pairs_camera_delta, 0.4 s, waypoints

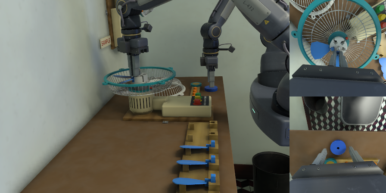R 294 -65 1302, 7 95 32, -11 32 -94, 73. L -37 -86 1033, 6 94 33, 69 20 -70, 9. Base. Camera 407, -8 -95 -31

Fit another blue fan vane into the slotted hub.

R: position x=+0 y=+0 z=+0 | L: position x=+0 y=+2 z=+0 grip=+11 | base forward=+0 left=+0 turn_left=+0.0
